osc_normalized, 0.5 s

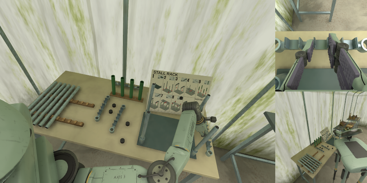R 951 -153 85, 46 -46 -76, -70 -71 0, 29. Base. Camera 343 -230 781, 43 57 -70, 84 -53 9

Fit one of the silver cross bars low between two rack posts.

[-0.016, 0.015, 0.703, -0.055, -0.110, 0.042, 1.00, 0.000, 0.000, 0.000]
